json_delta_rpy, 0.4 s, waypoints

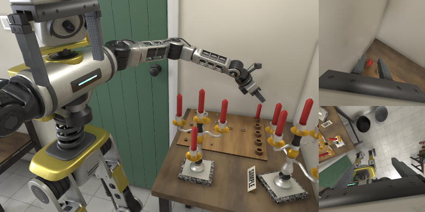R 286 -187 532, 0 0 -100, 0 -100 0, 110. L 551 626 135, 59 35 -73, 51 -86 0, 35. Base. Camera 571 -433 648, -41 77 -50, 89 45 -3

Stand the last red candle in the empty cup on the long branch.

{"right": {"position": {"x": -0.2, "y": 0.1, "z": 0.1}}, "left": {"position": {"x": 5.9, "y": 2.2, "z": -74.8}, "rotation": {"roll": 0.0, "pitch": 0.0, "yaw": 0.5}}, "base": {"forward": -0.1, "left": 0.0, "turn_left": 0.0}}
